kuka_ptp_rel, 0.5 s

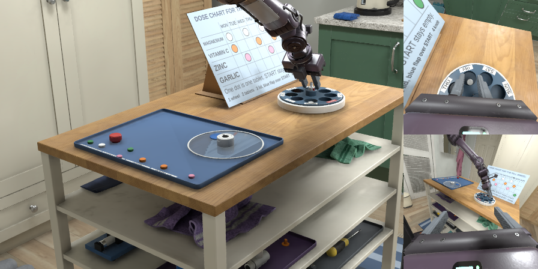R joints -8 48 -5 92 -75 34 165, 356 -198 184, 9 97 -23, 96 -2 28, 110. L joints 41 48 -73 78 -22 -13 -113, 579 206 51, 54 -29 -79, -47 -88 0, 29. Torso joints 893. Base. Camera -1182 374 564, 93 9 -36, 8 -100 -4

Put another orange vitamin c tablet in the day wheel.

R: PTP_REL {A1 -0.17, A2 0.00, A3 0.12, A4 0.17, A5 0.05, A6 -0.03, A7 0.04}
L: PTP_REL {A1 -0.17, A2 8.62, A3 3.98, A4 13.42, A5 -7.98, A6 -7.50, A7 12.22}
L: GRIP(26.0)
